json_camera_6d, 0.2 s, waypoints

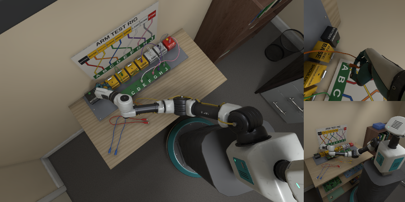R -290 -99 966, -29 -75 59, -95 27 -13, 1, tips 18 35 106, 19 57 107, 7 45 63, -10 43 56, -22 42 50. Base. Camera 1096, 1 -19 -98
{"arm": {"position": [-0.290, -0.099, 0.966], "rotation": [0.060, 0.604, 0.794, -0.954, 0.268, -0.131], "gripper": 0.001, "thumb": [0.018, 0.035, 0.106], "index": [0.019, 0.057, 0.107], "middle": [0.007, 0.045, 0.063], "ring": [-0.010, 0.043, 0.056], "little": [-0.022, 0.042, 0.050]}, "base": [0.000, 0.000, 0.000]}

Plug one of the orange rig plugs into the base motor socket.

{"arm": {"position": [-0.312, -0.100, 1.008], "rotation": [0.061, 0.613, 0.788, -0.941, 0.297, -0.159], "gripper": 0.000, "thumb": [0.019, 0.046, 0.101], "index": [0.020, 0.048, 0.102], "middle": [0.007, 0.045, 0.062], "ring": [-0.010, 0.043, 0.056], "little": [-0.022, 0.042, 0.051]}, "base": [0.000, 0.000, 0.000]}
